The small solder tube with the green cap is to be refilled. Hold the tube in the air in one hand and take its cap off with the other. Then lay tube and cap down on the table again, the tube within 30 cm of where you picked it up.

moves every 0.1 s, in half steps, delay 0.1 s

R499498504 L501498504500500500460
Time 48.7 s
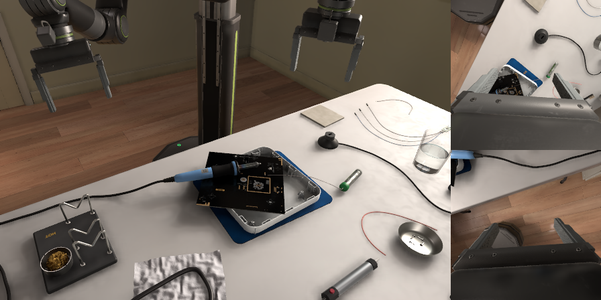C537 R423594415519596482408511462110e420573490 L555577425500600500592500460110e609509474

L506506499498502502460
L515518489495504503460
L526536477490510506460
L537558463484514509460
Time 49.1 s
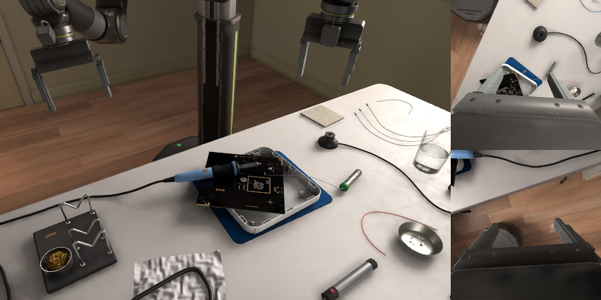C537 R422594415519597482408511462110e420573490 L558582422497600497590501456074e609510475

L545570455481518512468
L546574451481518512500
L546574451481518512500
L544574450479518512500
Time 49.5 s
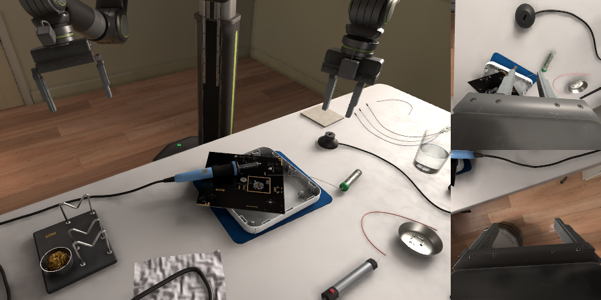C537 R423594415519597482408511462110e420573490 L568598410486598484583503444042e611525481

L544574450479518512500
L543572452481518510500
L535560461484516509500
L523540472488510508500
